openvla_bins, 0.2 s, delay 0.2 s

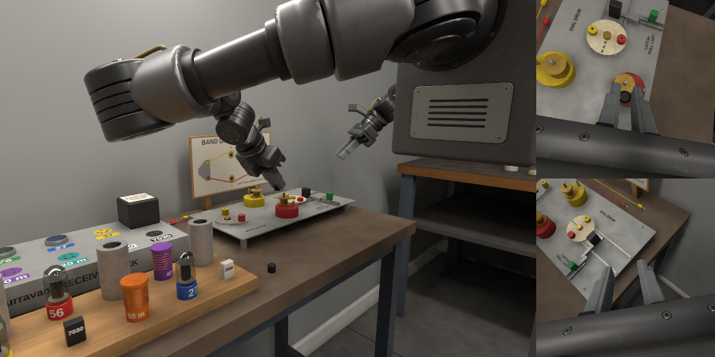R 240 -79 1093, -70 71 9, -9 -21 97, 31. L 23 12 854, 45 64 63, 73 14 -66, 15. Base. Camera 309, 0 -98 -21

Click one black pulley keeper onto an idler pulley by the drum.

128 128 128 128 128 128 72 134 131 135 128 128 128 0 128 128 128
